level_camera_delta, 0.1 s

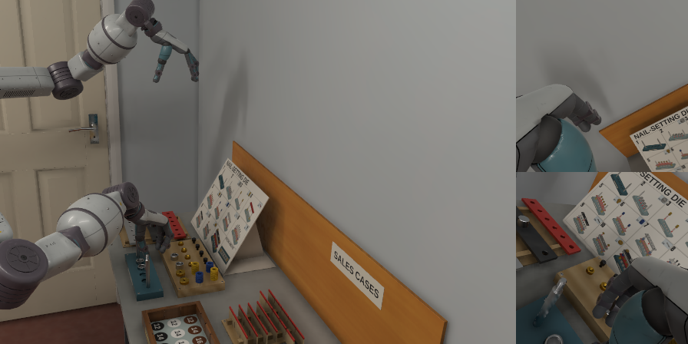R -303 804 1461, 3 100 1, 71 -3 71, 32, tips 21 32 154, 34 84 155, 9 84 155. L -279 301 1807, 0 100 0, -89 0 -45, 119, tips 22 14 152, 30 -130 154, 6 -130 154. Base. Camera 888, 2 34 94, 100 -5 0

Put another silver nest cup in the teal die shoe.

R524497513500480501499t500500500i500500500m500500500 L500500500 B500500500
